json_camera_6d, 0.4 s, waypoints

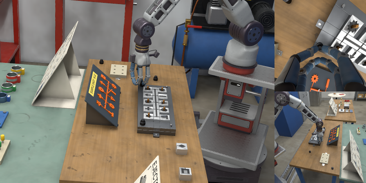R 8 -45 2067, -8 90 44, 50 42 -76, 7, tips 19 -12 146, 18 11 147, -18 5 145, -18 -5 145. Base. Camera 967, 8 -88 -46
{"arm": {"position": [0.008, -0.045, 2.067], "rotation": [0.862, -0.157, 0.482, 0.500, 0.416, -0.760], "gripper": 0.007, "thumb": [0.019, -0.012, 0.146], "index": [0.018, 0.011, 0.147], "middle": [-0.018, 0.005, 0.145], "ring": [-0.018, -0.005, 0.145]}, "base": [0.000, 0.000, 0.000]}

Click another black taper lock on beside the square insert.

{"arm": {"position": [0.008, -0.046, 2.067], "rotation": [0.863, -0.158, 0.480, 0.499, 0.418, -0.759], "gripper": 0.011, "thumb": [0.019, -0.014, 0.146], "index": [0.018, 0.014, 0.147], "middle": [-0.018, 0.008, 0.145], "ring": [-0.018, -0.008, 0.145]}, "base": [0.000, 0.000, 0.000]}
